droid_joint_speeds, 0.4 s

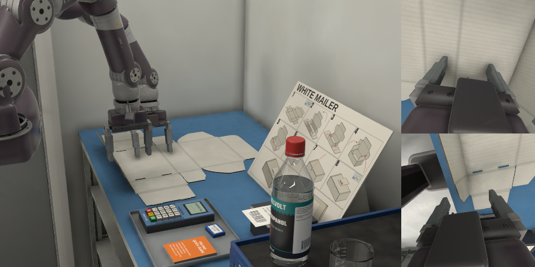R joints -34 39 24 97 2 20 -59, 376 29 885, 0 1 -100, 100 3 0, 94. L joints 12 56 34 64 29 33 -127, 493 218 798, 0 -27 -96, -100 0 0, 93. Torso joints 761. Base. Camera 73 -1363 1494, 32 87 -37, 94 -34 -1

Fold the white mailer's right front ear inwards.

[0.04, -0.04, 0.03, 0.06, -0.04, -0.03, 0.00, 0.00, 0.00, 0.00, 0.00, 0.00, 0.00, 0.00, 0.00, 0.00, 0.000, 0.000, 0.000, 0.000]
